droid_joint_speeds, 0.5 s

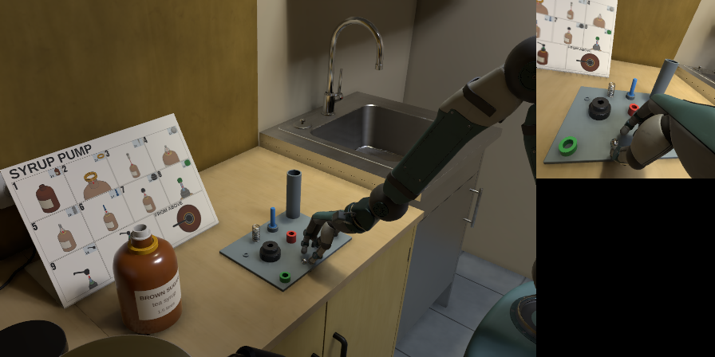R joints -7 15 137 -17 41, 529 88 834, 20 42 -88, 90 -43 0, 11, tips 15 28 124, 15 65 125, 6 43 74. Torso joints 507. Camera -4 781 1500, 61 -64 -48, -72 -69 0

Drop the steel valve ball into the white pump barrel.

[-0.02, 0.07, -0.02, -0.05, 0.02, 0.99, 0.000, 0.005, 0.000, 0.000, -0.009, 0.000, 0.000, 0.000, 0.000, 0.000]
